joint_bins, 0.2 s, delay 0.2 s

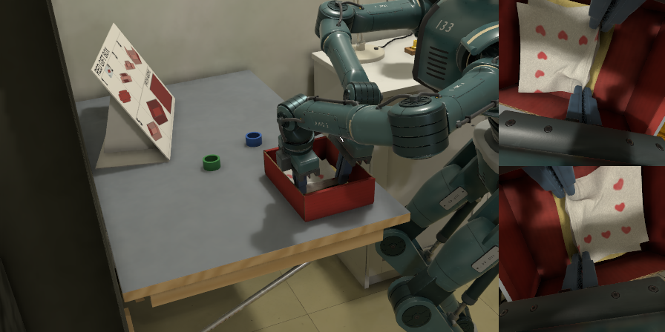R joints 95 -18 -105 84 -92 84 -101, 343 147 813, 18 -13 -98, 38 -91 19, 4. L joints 93 51 -105 106 98 -68 -106, 439 186 811, -3 -22 -97, -38 90 -19, 3. Torso joints 298. Base. Camera 465 1287 1488, 7 -87 -49, -100 -4 -7

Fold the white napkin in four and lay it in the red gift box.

127 127 127 127 128 128 128 0 127 128 128 128 127 129 127 0 128 128 128 128
